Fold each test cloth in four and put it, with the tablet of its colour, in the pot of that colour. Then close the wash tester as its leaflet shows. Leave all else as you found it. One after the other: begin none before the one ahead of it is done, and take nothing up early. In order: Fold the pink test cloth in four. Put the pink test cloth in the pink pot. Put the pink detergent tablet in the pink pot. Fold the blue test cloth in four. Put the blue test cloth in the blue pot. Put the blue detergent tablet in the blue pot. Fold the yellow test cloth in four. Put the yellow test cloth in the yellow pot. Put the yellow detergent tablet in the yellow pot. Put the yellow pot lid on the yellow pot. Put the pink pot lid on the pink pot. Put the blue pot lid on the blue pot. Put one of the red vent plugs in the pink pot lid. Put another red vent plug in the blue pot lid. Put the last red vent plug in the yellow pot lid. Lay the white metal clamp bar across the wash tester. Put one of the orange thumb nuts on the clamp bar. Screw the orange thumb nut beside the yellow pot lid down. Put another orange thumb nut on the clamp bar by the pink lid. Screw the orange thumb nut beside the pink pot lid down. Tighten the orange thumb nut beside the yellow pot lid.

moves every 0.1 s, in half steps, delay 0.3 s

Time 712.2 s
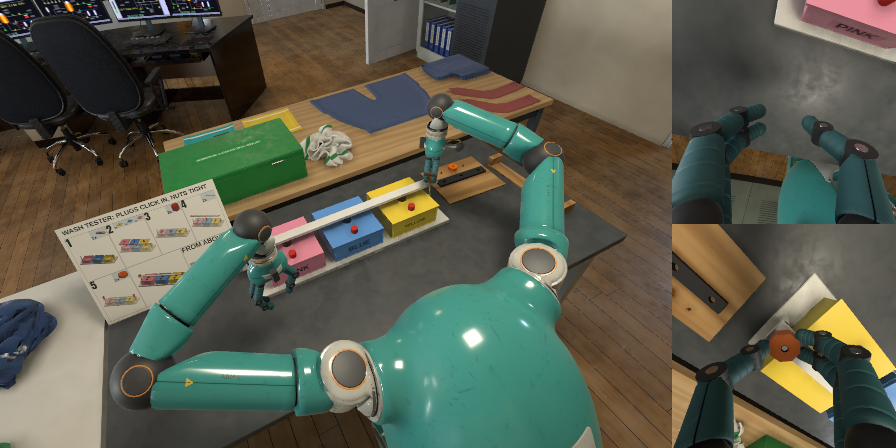C546 R569673470500600500450500413026t500478645i512520646m488521646e628636430 L455670361500600500581500558039t500529646i512472647m488472647e417630300

R498500500500604500500e498488498
R500500502500604500500
R500500502500606498500t500517494i500489497m500487496
R500500502500606498500t500519493i500487496m500485495
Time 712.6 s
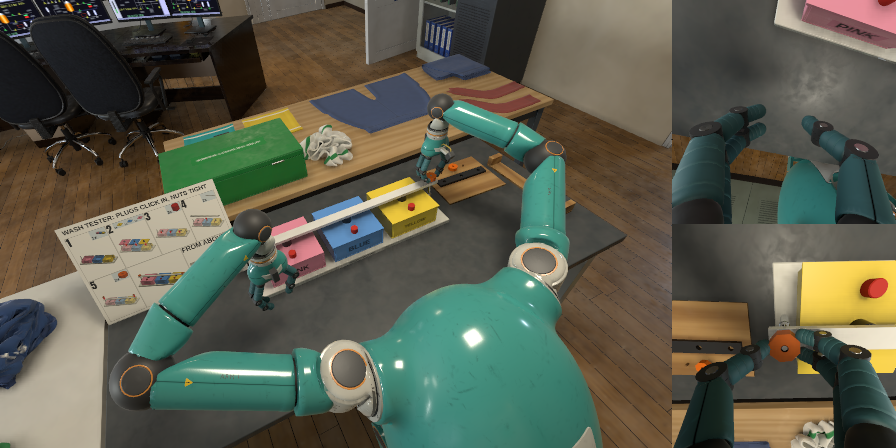C546 R569673470500600500403500474026t500478645i512520646m488521646e628635429 L455670361500600500581500558039t500529646i512472647m488472647e417630300

R500500502500604500500t500521491i500485495m500484494
R500500502502604500500e500492498
R500500502502604498500i500486495
R500500502500604500500
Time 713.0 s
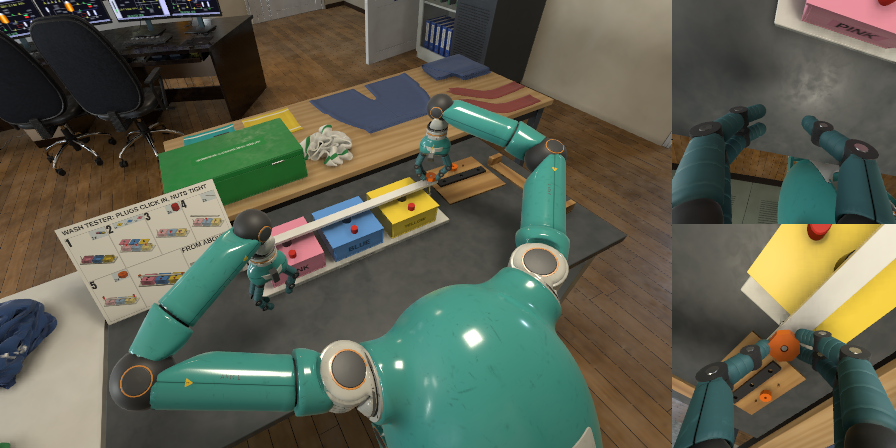C546 R569673470500600500413500550026t500478645i512520646m488520646e628634429 L455670361500600500581500558039t500529646i512472647m488472647e417630300

R502500502500606500500
R502500502500606500500e500492498
R502500502500606498500
R502500502500604498500
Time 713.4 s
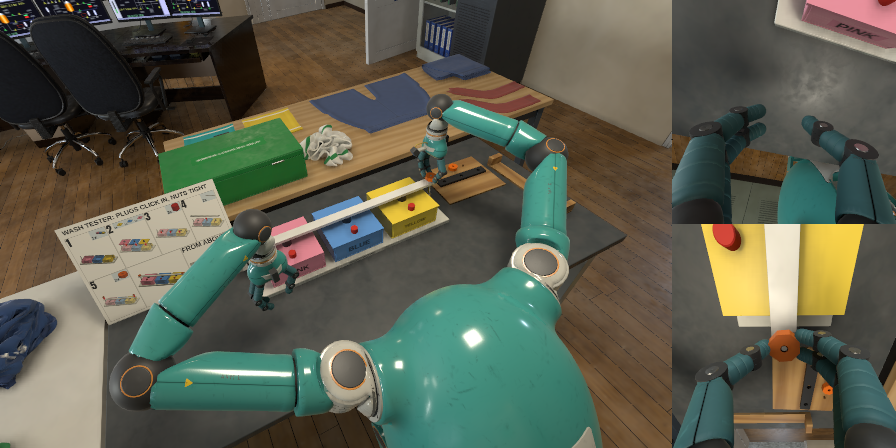C546 R568673470500600500474500596025t500478645i512520646m488520646e628634429 L455670361500600500581500558039t500529646i512472647m488472647e417630300

R502500502500604498500e500490496
R502500500502604500500
R502500500502606500500
R502500500500604500500t500518493i500488496m500486495
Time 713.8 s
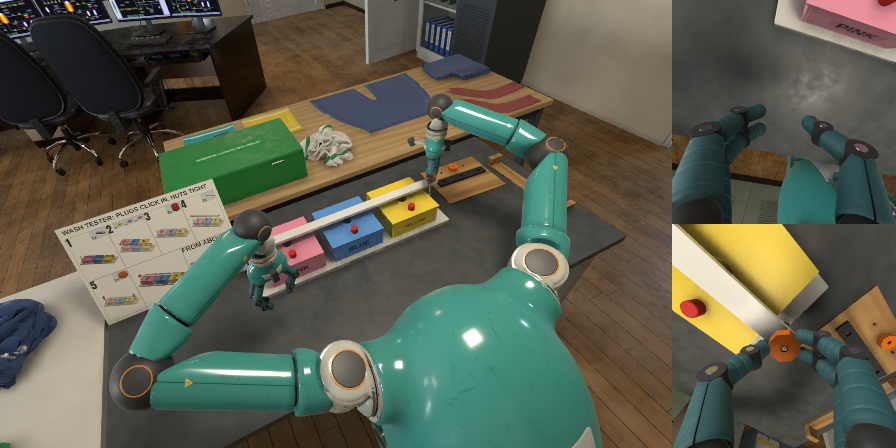C546 R568673470500600500550500587025t500478645i512520646m488520646e628632428 L455670361500600500581500558039t500529646i512472647m488472647e417630300

R502500500500604500500t500520492i500487496m500485495
R502500500500582498500t500521491i500486495
R502500500500540498500t500519493i500488496m500486495e498492498
Rt500521491i500486495m500484494
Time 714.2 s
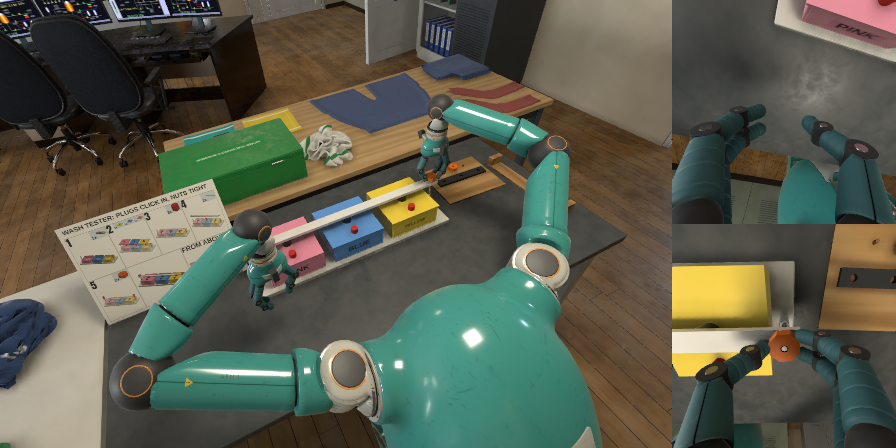C546 R568673470500600500596500526025t500478645i512520646m488520646e629631428 L455670361500600500581500558039t500529646i512472647m488472647e417630300

hold
hold
R502500500500500500500t500511497i500493498m500492498
Rt500500501i500499500m500499500
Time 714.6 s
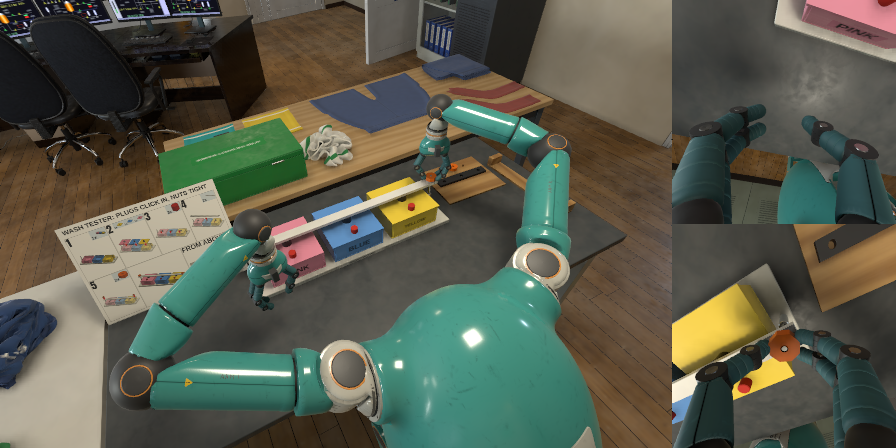C546 R568673470500600500600500499025t500478645i512520646m488520646e628630428 L455670361500600500581500558039t500529646i512472647m488472647e417630300

Rt500499500i500502500m500501500
Rt500498500i500503500m500503500
Rt500497499i500504500m500504500
Rt500495499i500507500m500507500
Rt500495499
Rt500497500
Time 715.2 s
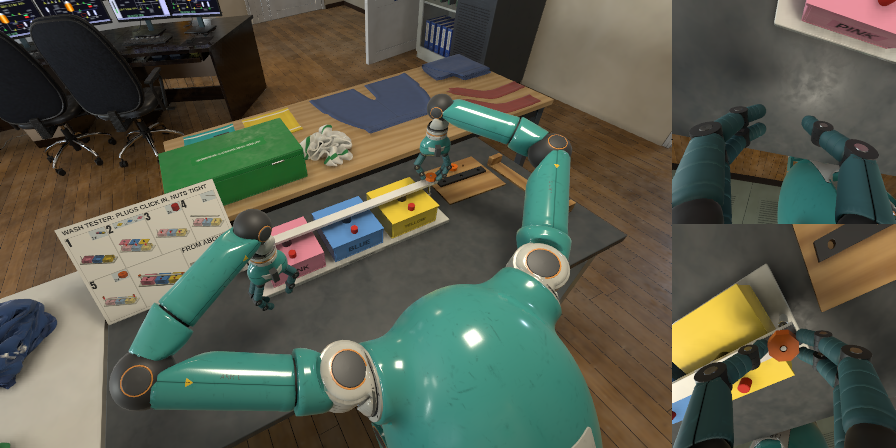C546 R569673470500600500600500499031t500474646i512522646m488523647e628630428 L455670361500600500581500558039t500529646i512472647m488472647e417630300

hold
hold
R500500500500476500500
R500500500498434500500
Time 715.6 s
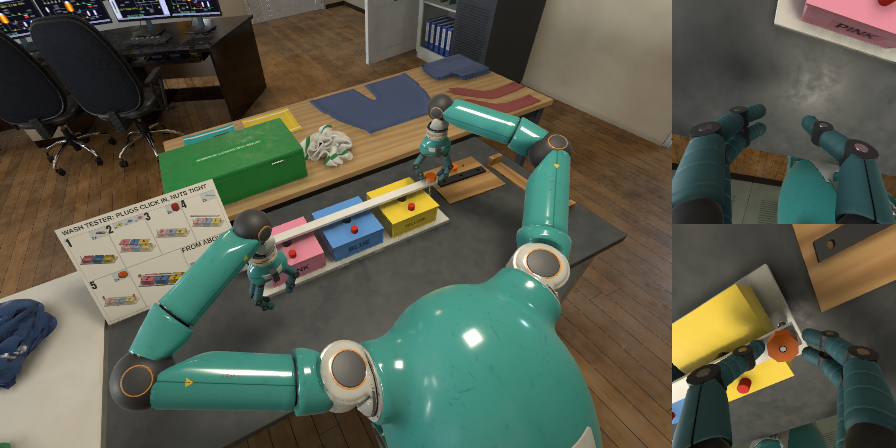C546 R569673470500600500600500499042t500470645i512528646m488529647e628630428 L455670361500600500581500558039t500529646i512472647m488472647e417630300

R500500500498406500500
R498500500500398502500
R500500500500396502500e502502500
R500500500500396500500
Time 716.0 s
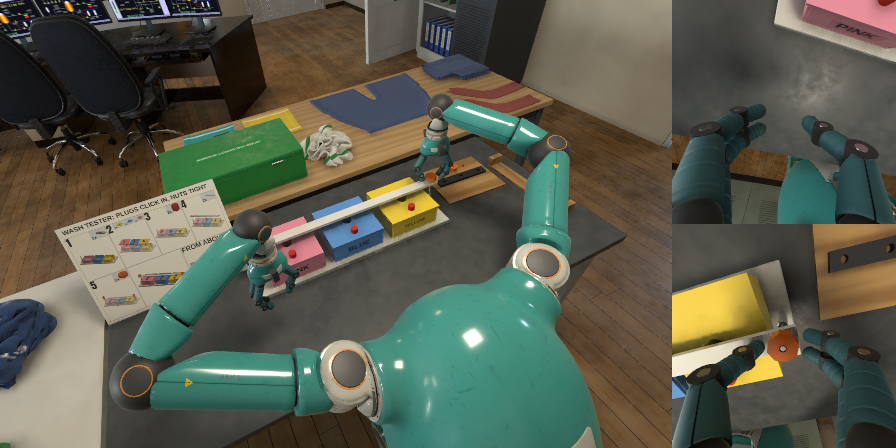C546 R569673470501600500592500540042t500470645i512529646m488529647e628631428 L455670361500600500581500558039t500529646i512472647m488472647e417630300

R500500500500396500500
R500500500498396500500
R500500500498396500500e498498500
R500500500500396502500
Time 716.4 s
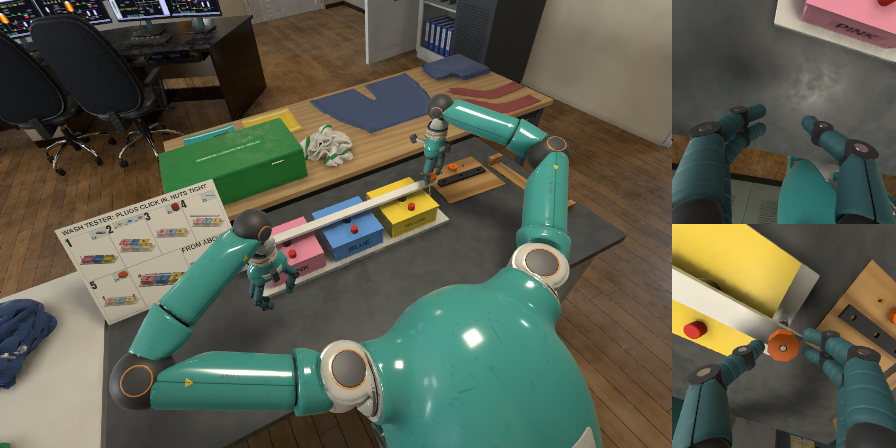C546 R569673470500600500537500593042t500470645i512529646m488529647e628633429 L455670361500600500581500558039t500529646i512472647m488472647e417630300

R500498500500396502500
R502500500500396500500
R500500500500396500500
R500502500500396500500
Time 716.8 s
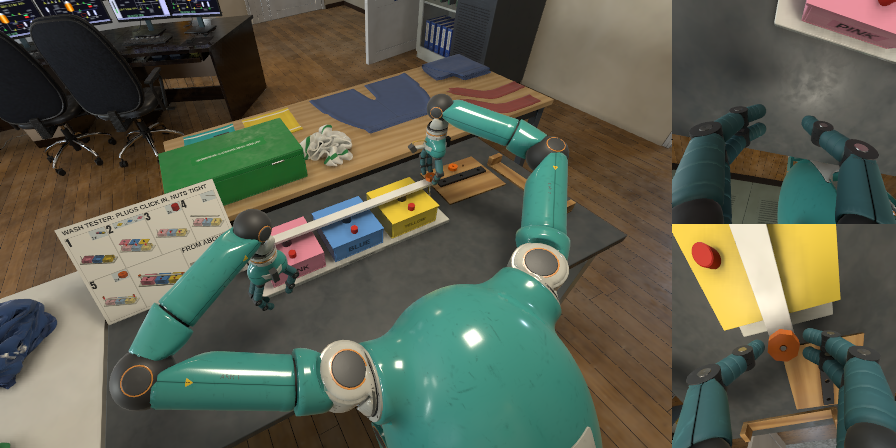C546 R569673470500600500460500592042t500470645i512529646m488529647e628633429 L455670361500600500581500558039t500529646i512472647m488472647e417630300

R500500500500396500500e500500500
R500500500498396500500
R500498500498396500500
R500502500500396500500
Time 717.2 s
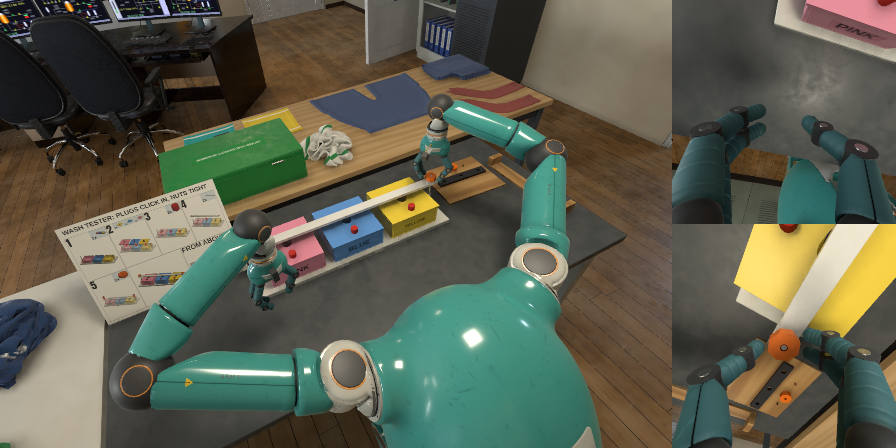C546 R569673470500600500407500537042t500470645i512529646m488529647e628635429 L455670361500600500581500558039t500529646i512472647m488472647e417630300

R500500500500396502500e502504500
R500500500500396502500
R500500500500396500500
R500502500500396500500e498502502
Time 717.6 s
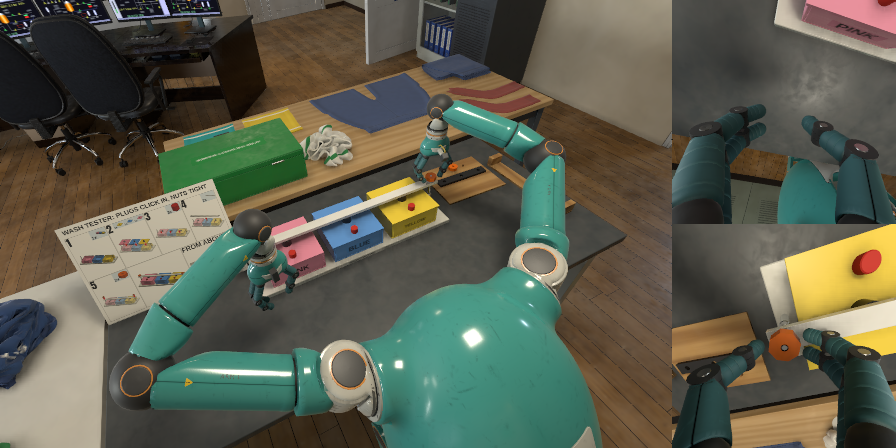C546 R569673470500600500408500460042t500470645i512529646m488529647e628636430 L455670361500600500581500558039t500529646i512472647m488472647e417630300

R498500500500396500500
R500498500500396500500
R500500500498396500500e496500502
R500500500498396500500
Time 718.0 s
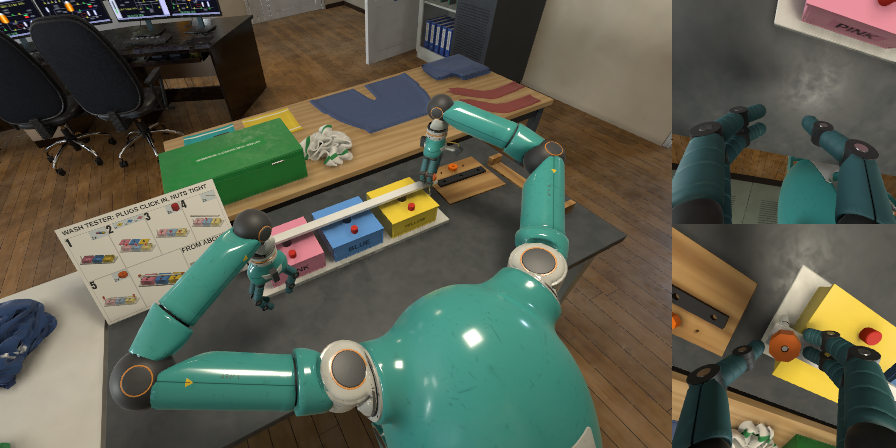C546 R569673470500600500463500407042t500470645i512529646m488529647e628637430 L455670361500600500581500558039t500529646i512472647m488472647e417630300

R500500500500396502500
R500502500500396502500
R500500500500420500500
R498500500500460500500
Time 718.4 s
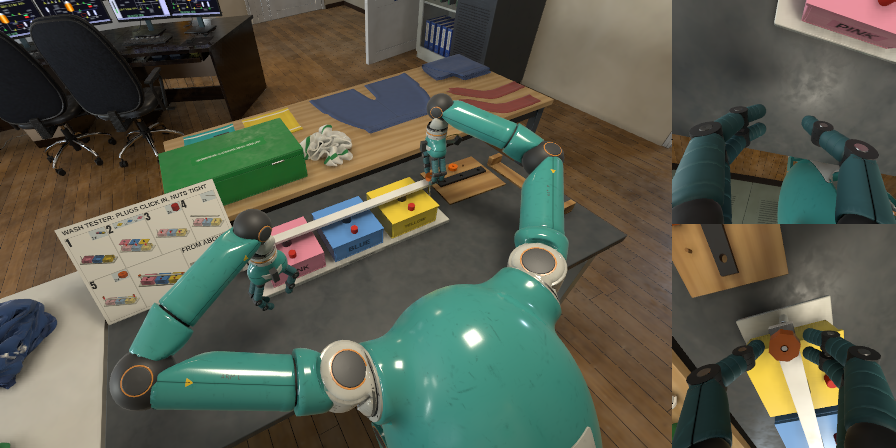C546 R569673470500600500539500408042t500470645i512529646m488529647e628638430 L455670361500600500581500558039t500529646i512472647m488472647e417630300

R500500500
hold
Rt500504500i500496500m500495500
hold
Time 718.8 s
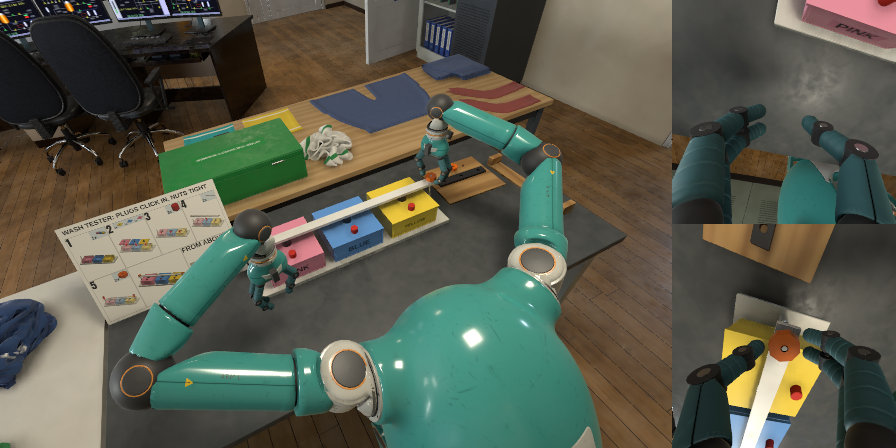C546 R569673470500600500570500429042t500470645i512529646m488529647e628639430 L455670361500600500581500558039t500529646i512472647m488472647e417630300

Rt500504500i500496500m500495500
Rt500504500i500496500m500495500
Rt500504500i500496500m500495500
Rt500504500i500496500m500495500
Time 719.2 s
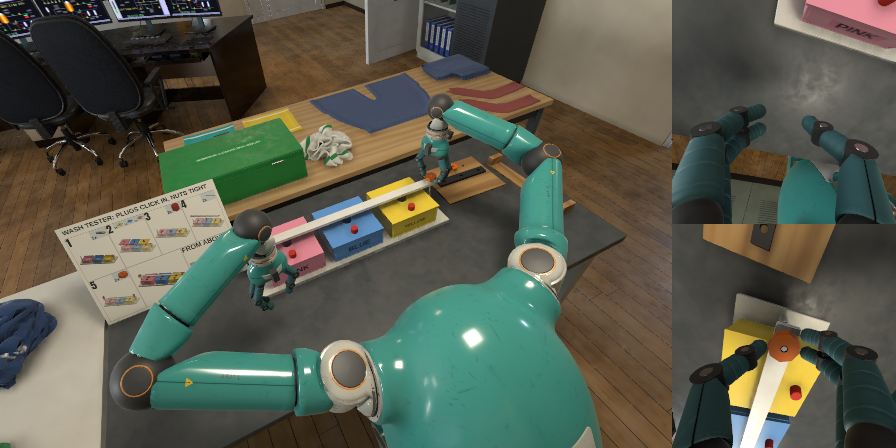C546 R569673470500600500570500429035t500473645i512525646m488524647e628639430 L455670361500600500581500558039t500529646i512472647m488472647e417630300

Rt500499500i500496500m500500499
Rt500501500i500501500m500499499
Rt500508498i500495499m500493498
Rt500517495i500490497m500487497
Ri500489497
Rm500487496
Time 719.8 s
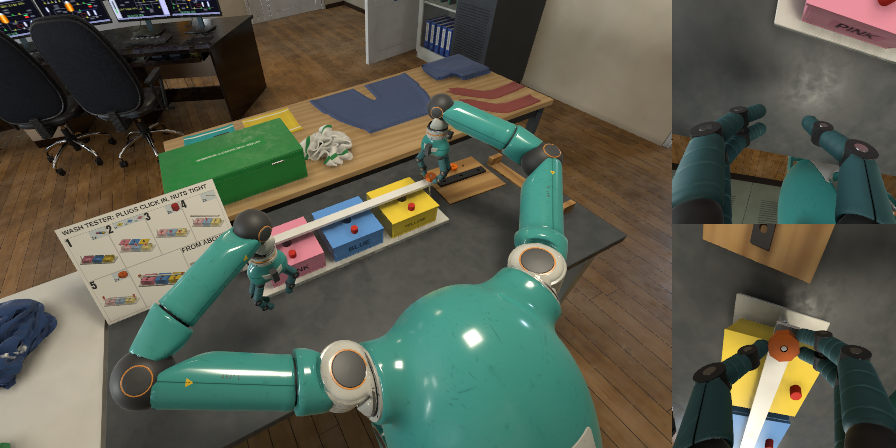C546 R569673470500600500570500429028t500477645i512521646m488521646e628639430 L455670361500600500581500558039t500529646i512472647m488472647e417630300

R500500500500524500500i500489497
R500500500500566500500e504494496
R500500500500594498500
R500500500500602498500
R500500500502604498500e504494496
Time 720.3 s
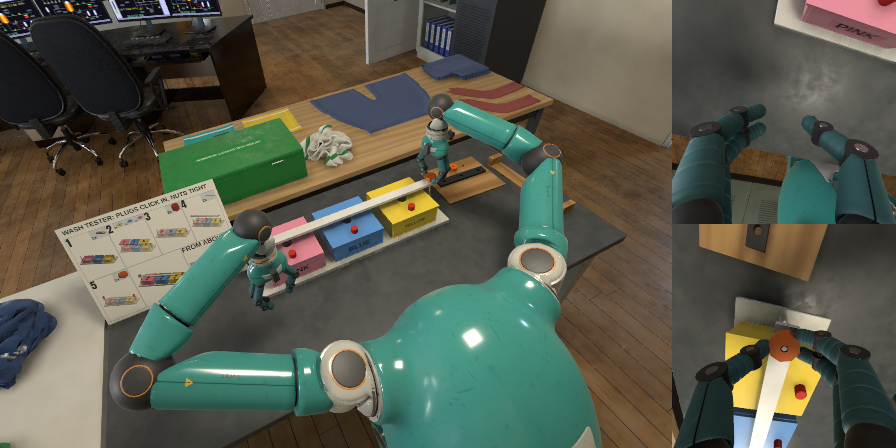C546 R569673470500600500552500415026t500477645i512520646m488521647e628638430 L455670361500600500581500558039t500529646i512472647m488472647e417630300

R500500500502604500500
R500500500500606500500
R500500500500606500500e500492498
R500500500500604498500
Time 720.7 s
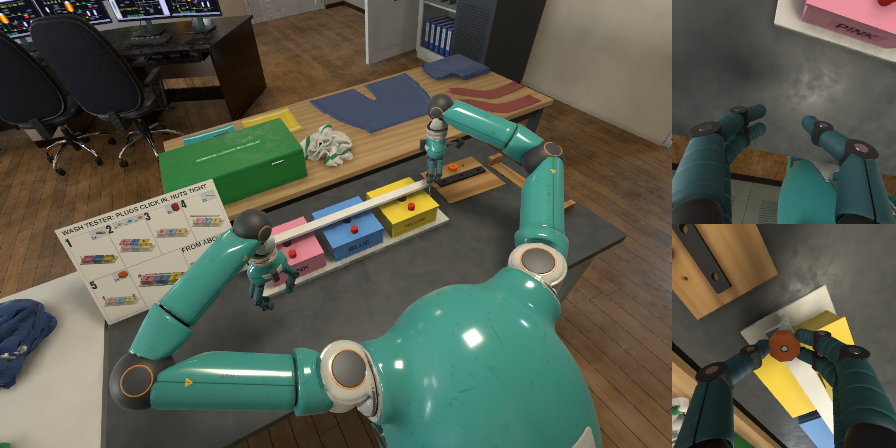C546 R569673470500600500478500403026t500477645i512520646m488521647e628637430 L455670361500600500581500558039t500529646i512472647m488472647e417630300

R500500500500604498500
R500502502500604500500
R500500502502604500500e500490498
R500500502502606498500t500516494i500489496m500487496
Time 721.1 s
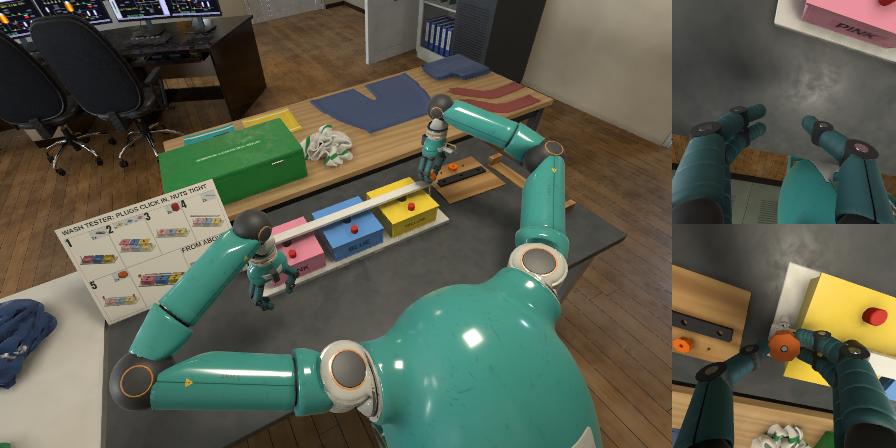C546 R569673470500600500415500447026t500477645i512520646m488521646e628636430 L455670361500600500581500558039t500529646i512472647m488472647e417630300

R500500502500606500500t500518493i500487496m500485496
R500500502500606500500t500520492i500486495m500484495
R500500502500604498500t500522491i500485494m500483494
R500500502500604498500e500490496
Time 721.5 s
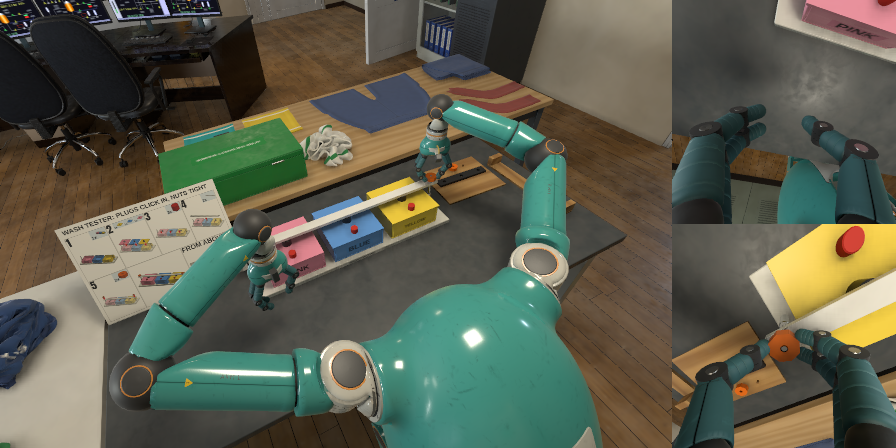C546 R569673470500600500403500523026t500477645i512520646m488520646e628635429 L455670361500600500581500558039t500529646i512472647m488472647e417630300

R502500502502606500500i500485495
R502500502502604500500
R502500502500604498500
R502500502500606498500e496492500
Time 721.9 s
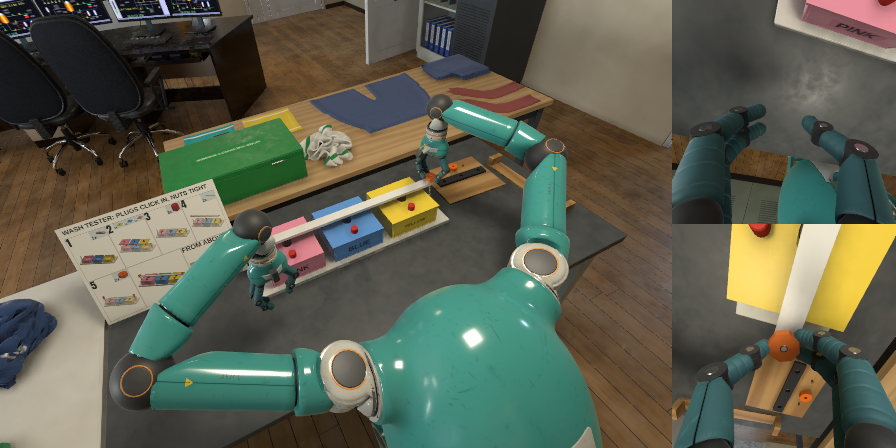C546 R568673470500600500447500585025t500477645i512519646m488520646e628633429 L455670361500600500581500558039t500529646i512472647m488472647e417630300

R502500500500606500500
R502500500500604500500
R502500500500604500500t500519492i500487495m500486495
R502500500500604498500t500521491i500486495m500485495e500490496
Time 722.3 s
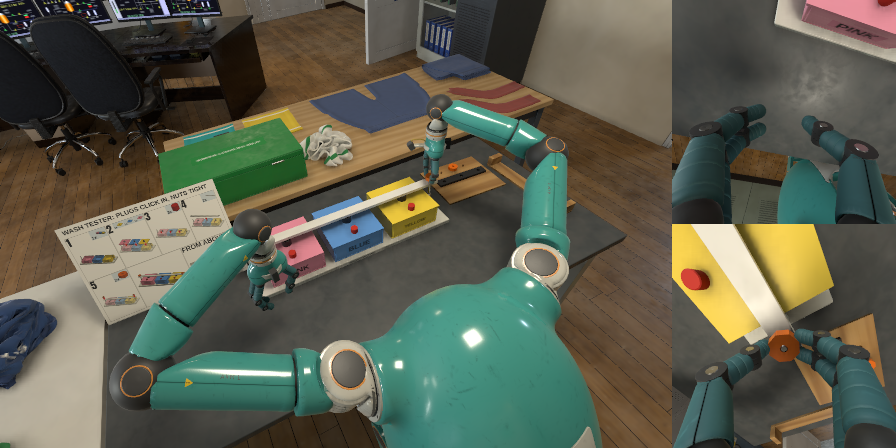C546 R568673470500600500523500597025t500477645i512520646m488520646e628633428 L455670361500600500581500558039t500529646i512472647m488472647e417630300

R502500500500604498500t500515494i500490497m500489497
R502500500500606500500t500518493i500489496m500487496
R502500500500604500500t500520492i500487495m500485495
R502500500500580500500t500516495i500490497m500489497
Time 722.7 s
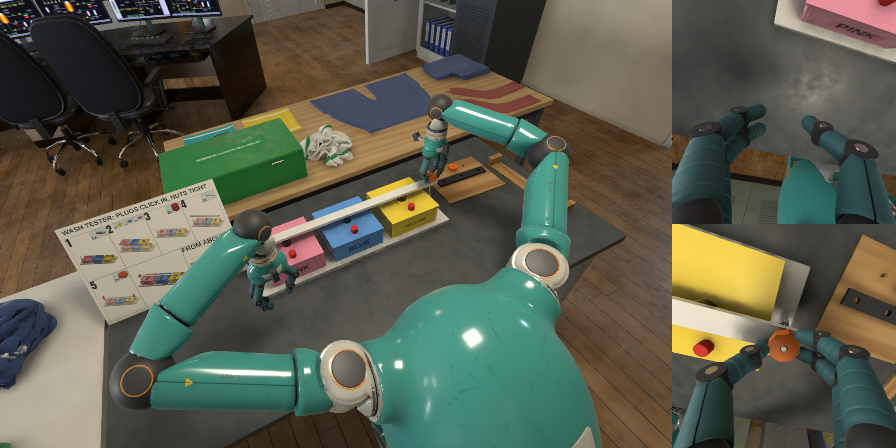C546 R568673470500600500585500553025t500477645i512520646m488520647e628631428 L455670361500600500581500558039t500529646i512472647m488472647e417630300

R500500500500540500500t500518493i500489496m500487496
Rt500520492i500487495m500485495
Rt500522491i500486495m500484494
hold
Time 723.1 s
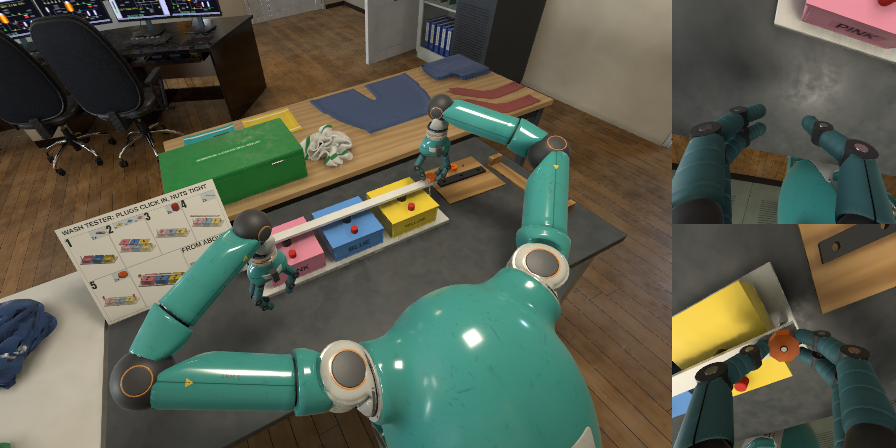C546 R569673470500600500600500500026t500477645i512520646m488520647e629631428 L455670361500600500581500558039t500529646i512472647m488472647e417630300

hold
Rt500511497i500493498m500492498
Rt500499500i500499500m500500501
Rt500498500i500501500m500502500
Rt500498500i500503500m500503500
Rt500497500i500504500m500504500
Rt500494500i500507500m500508500
Rt500496500i500506500
Rm500504499
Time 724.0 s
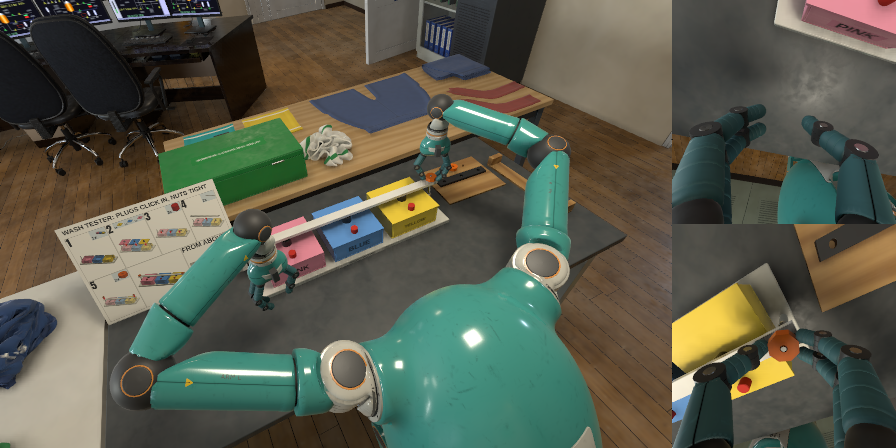C546 R569673470500600500600500499031t500474646i512522646m488523647e628631428 L455670361500600500581500558039t500529646i512472647m488472647e417630300

hold
hold
R500500500500478500500e500494498
R500500500500436500500
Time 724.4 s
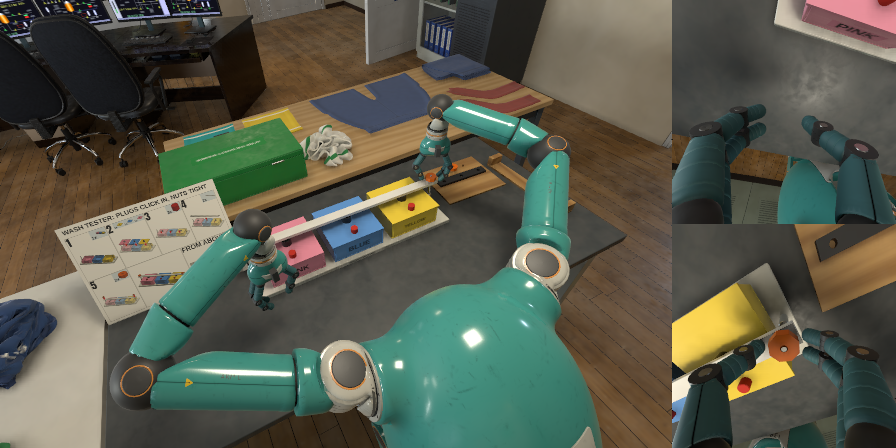C546 R569673470500600500600500499042t500470646i512528646m488529646e628631428 L455670361500600500581500558039t500529646i512472647m488472647e417630300

R500500500500406500500
R500502500500398500500
R500500500500396500500
R500498500500396500500e500500500
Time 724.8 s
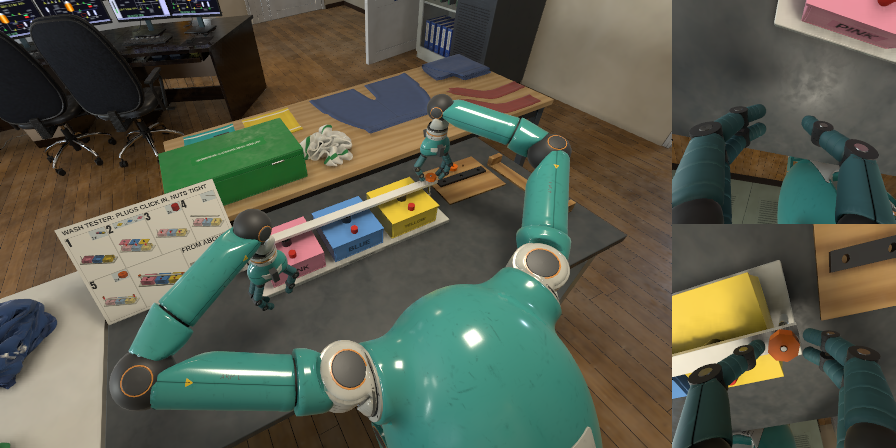C546 R569674470500600500592500539042t500470646i512529646m488529646e628631428 L455670361500600500581500558039t500529646i512472647m488472647e417630300

R500500500500396500500
R500500500500396502500
R500502500498396502500
R500500500498396500500e500502500
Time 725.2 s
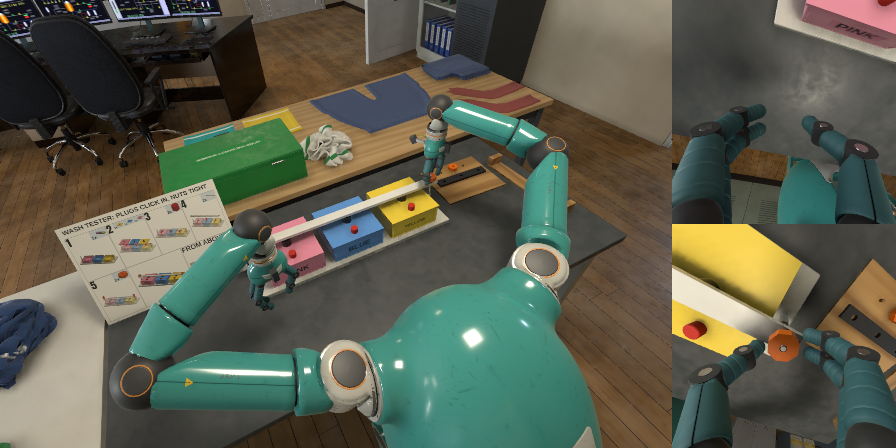C546 R569673470500600500537500593042t500470646i512529646m488529646e628632428 L455670361500600500581500558039t500529646i512472647m488472647e417630300

R500500500500396500500
R500500500500394500500
R502500500500396500500
R500500500500396502500e502504500
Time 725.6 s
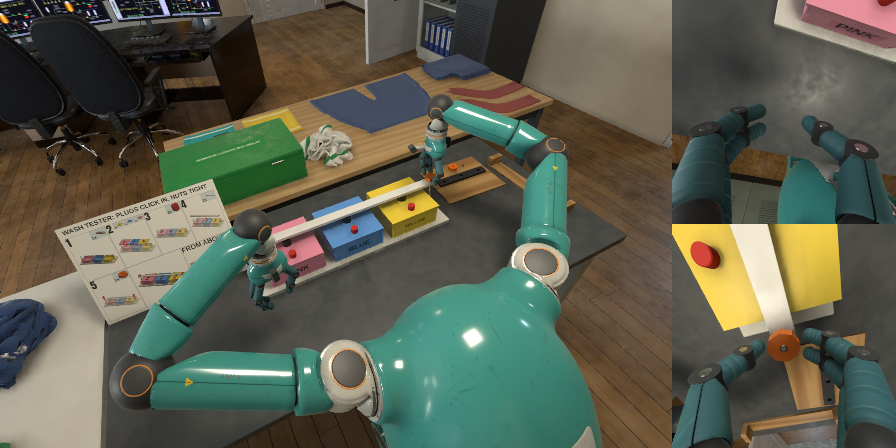C546 R568673470500600500461500592042t500470646i512529646m488529646e628633429 L455670361500600500581500558039t500529646i512472647m488472647e417630300

R500500500500396500500
R500498500500396500500
R500500500498396500500e498504502
R500502500498396500500
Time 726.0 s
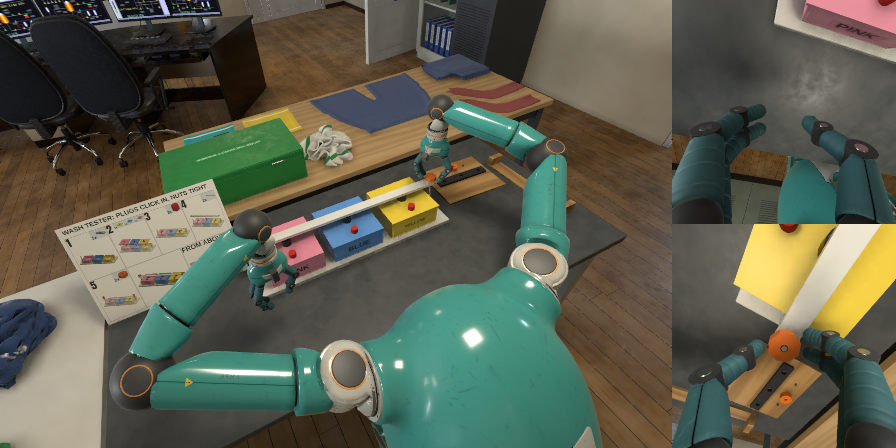C546 R569674470500600500407500537042t500470646i512529646m488529646e629635429 L455670361500600500581500558039t500529646i512472647m488472647e417630300

R500500500500396500500
R500500500500396500500e500500500
R498500500500396502500
R498500500500396502500
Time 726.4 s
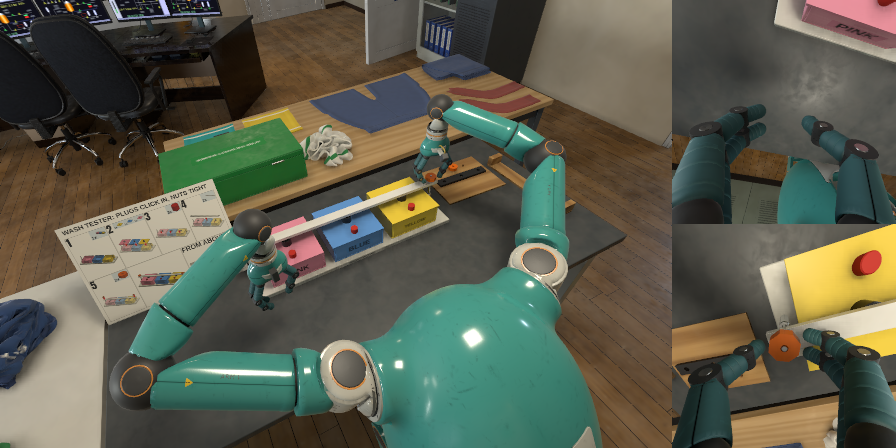C546 R569674470500600500408500461042t500470646i512529646m488529646e628636430 L455670361500600500581500558039t500529646i512472647m488472647e417630300

R500502500500396500500
R500500500500396500500e500502500
R500500500500396500500
R500498500500396500500
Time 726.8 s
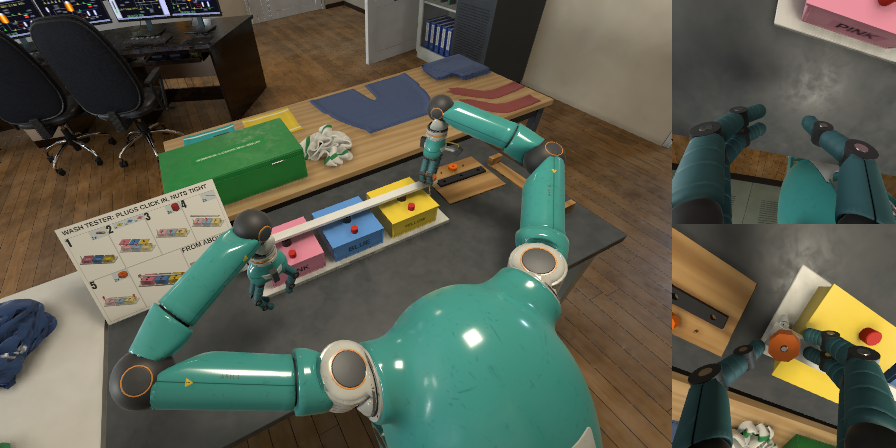C546 R569674470500600500463500407042t500470646i512529646m488529646e628637430 L455670361500600500581500558039t500529646i512472647m488472647e417630300

R500500500498396500500
R500500500498396500500e502500498
R500500500500418500500
R500500500500460500500
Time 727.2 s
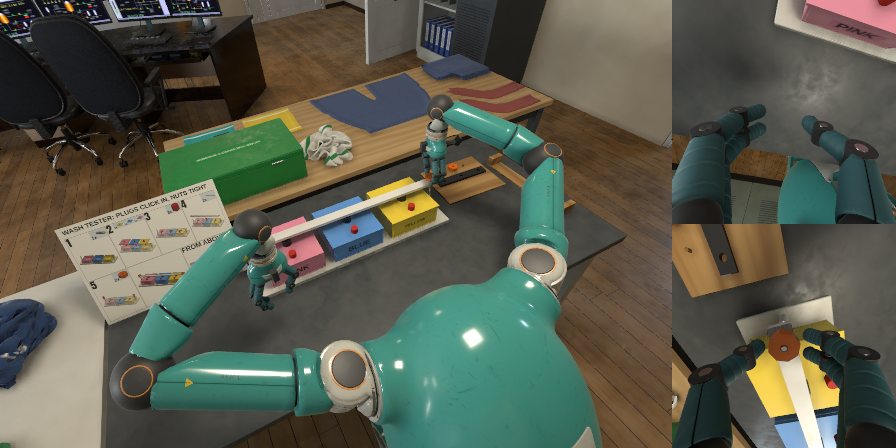C546 R569674470500600500539500408042t500470646i512529646m488529646e628638430 L455670361500600500581500558039t500529646i512472647m488472647e417630300

hold
hold
Rt500505500i500495500m500496500
hold
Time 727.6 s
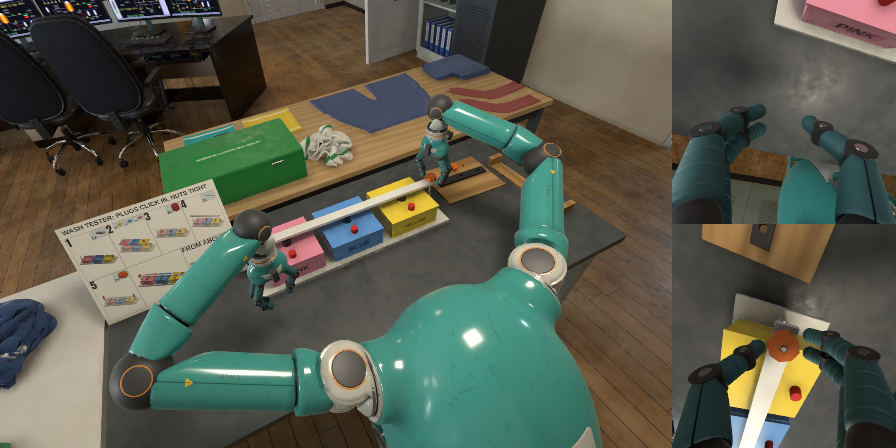C546 R569674470500600500570499429042t500470646i512529646m488529646e628638430 L455670361500600500581500558039t500529646i512472647m488472647e417630300

Rt500505500m500496500
Rt500505500i500496500m500496500
Rt500505500i500496500m500496500
Rt500500499i500496500m500496500
Rt500499499i500501500m500496500
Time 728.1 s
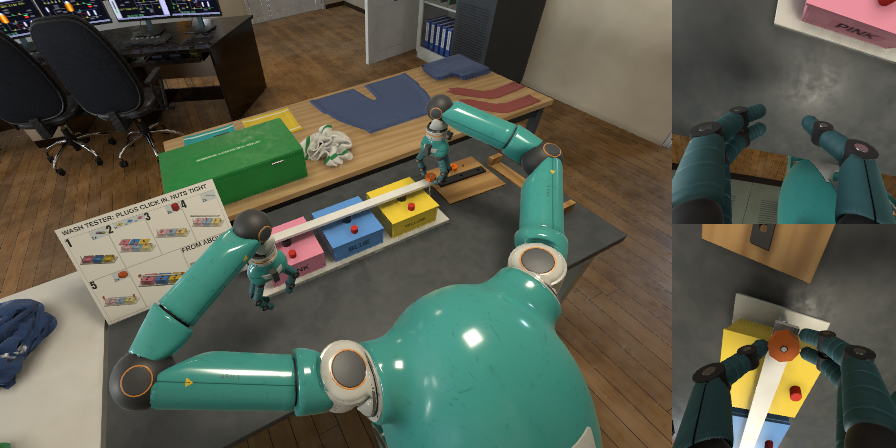C546 R569674470500600500570499429033t500475646i512524646m488525646e628638430 L455670361500600500581500558039t500529646i512472647m488472647e417630300

Ri500501500m500496500
Rt500510498i500495499m500496499
Rt500517495i500489497m500492497
R500500500502524500500t500512497i500492498m500495498
R502500500502566500500t500512496i500491497m500493497
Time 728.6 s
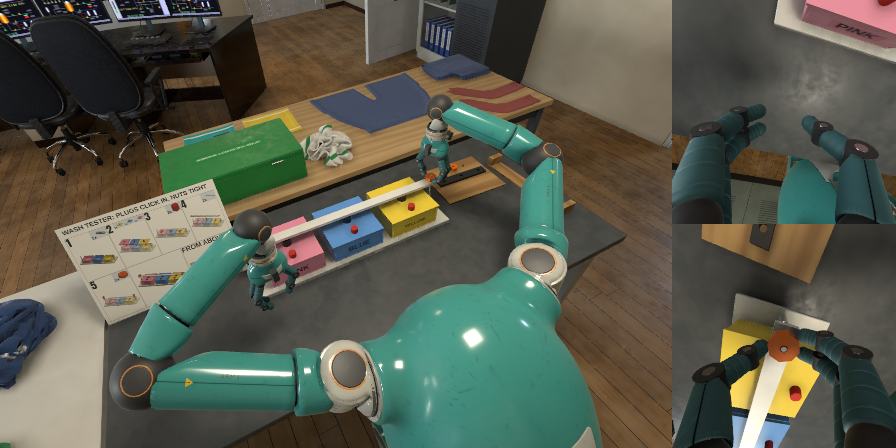C546 R569674470500600500570499429029t500476645i512522647m488521647e628638430 L455670361500600500581500558039t500529646i512472647m488472647e417630300

R502500500500594500500t500514495i500489497m500491497
R500500500500602500500t500515495m500490497
R500500500500604500500t500517494i500487496m500489497e500490498
R500500500500604500500
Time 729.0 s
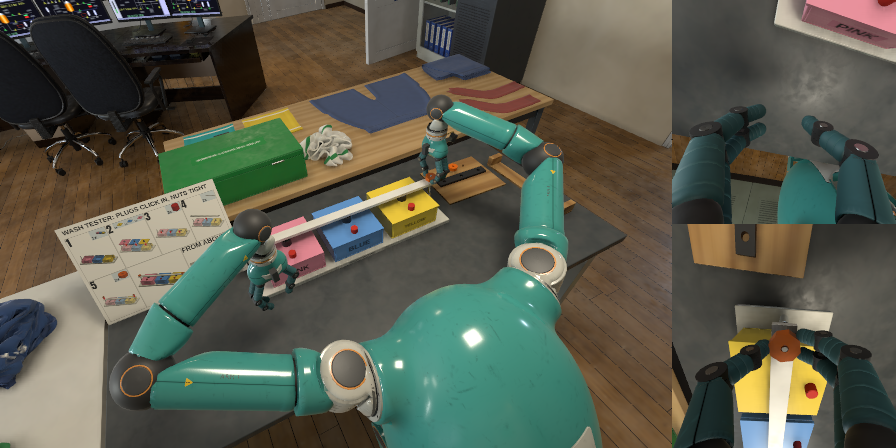C546 R569674470500600500535500406026t500478645i512521646m488521646e628638430 L455670361500600500581500558039t500529646i512472647m488472647e417630300

R500498498500606500500m500488496
R500500498500606500500t500518493i500486495
R500500500500604498500e498490498
R500498500500604498500t500519493i500485495m500487496
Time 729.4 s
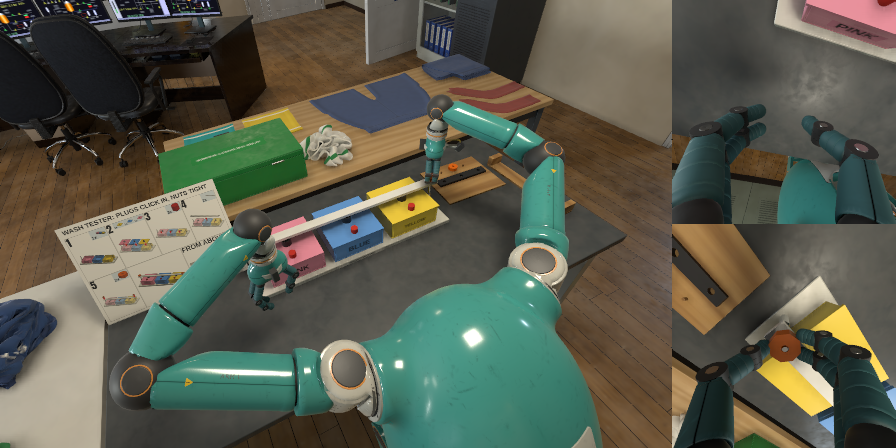C546 R569674470500600500459500409026t500478645i512521646m488521646e628637430 L455670362500600500581500558039t500529646i512472647m488472647e417630300

R500498500500604500500
R500500500502606500500t500520492
R500500500502606498500
R500500500500604500500e500492498
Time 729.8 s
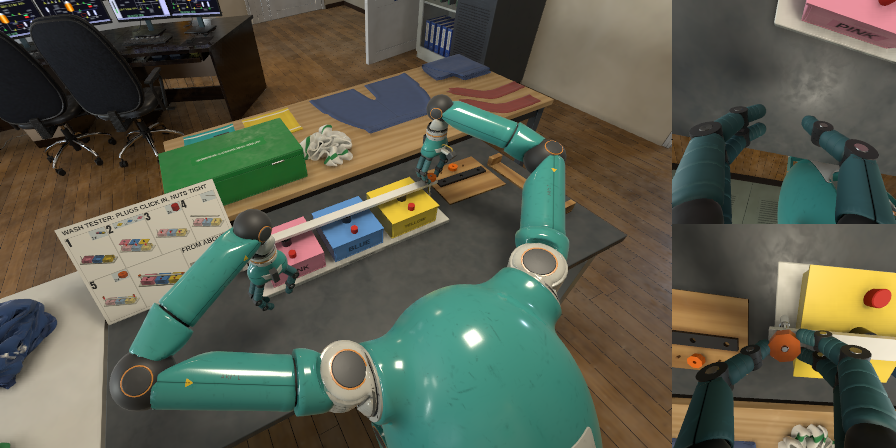C546 R569674470500600500406500465026t500478645i512521646m488520646e628636429 L455670361500600500581500558039t500529646i512472647m488472647e417630300

R500500500500604500500i500484494m500486495
R500498502500604500500
R500500502500604498500
R496500498500606500500e498488498
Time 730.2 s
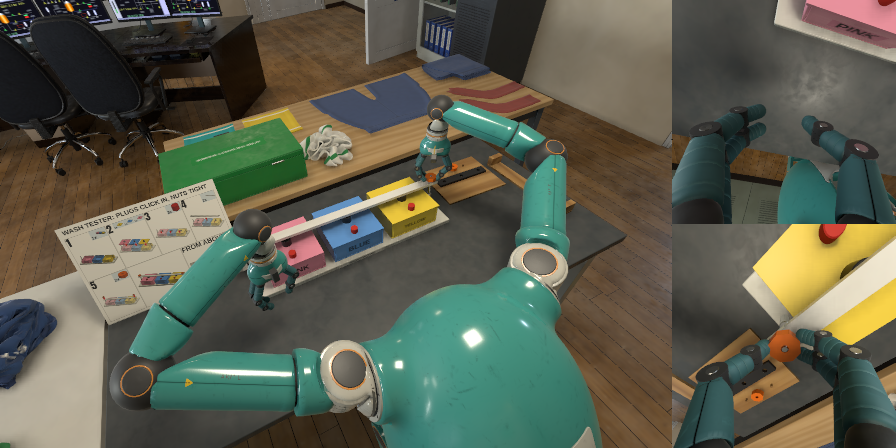C546 R569674470500600500409500541025t500478645i512521646m488520646e629635429 L455670361500600500581500558039t500529646i512472647m488472647e417630300

R492498496500606500500i500482494m500491497
R486498493500606500500t500520492i500480493m500498500
R482498495502604500500i500483495m500496499
R486500499502604500500
